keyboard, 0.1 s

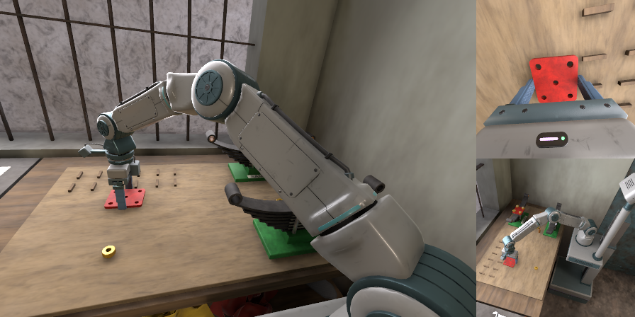R -294 437 566, 0 100 0, -21 0 98, 86. Base. Camera 462, 5 44 90, 99 -11 0

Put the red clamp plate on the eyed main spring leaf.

> r5 x12
